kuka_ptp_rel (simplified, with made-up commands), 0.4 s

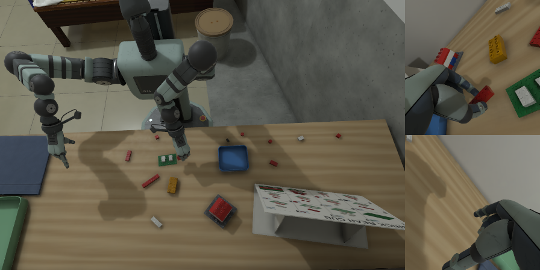R joints 162 63 53 123 76 -7 -33, 439 -299 162, 5 0 -100, 100 0 5, 61, tips 13 -11 103, 13 89 104, 5 37 62, -9 33 55. L joints 151 6 51 136 61 1 46, 418 116 49, 6 2 -100, -93 -37 -6, 5, tips 12 -27 104, 13 -52 104, 5 -37 55, -8 -35 50. Torso joints 535. Base. Camera 786 239 1037, -42 -3 -91, 2 100 -4

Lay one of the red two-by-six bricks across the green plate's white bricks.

R: PTP_REL {A1 -0.06, A2 -0.20, A3 0.05, A4 0.01, A5 -0.04, A6 -0.02, A7 0.17}
R: GRIP(60.8)
L: PTP_REL {A1 -2.38, A2 -5.32, A3 3.83, A4 -3.95, A5 -3.66, A6 2.71, A7 -5.52}
L: GRIP(0.0)
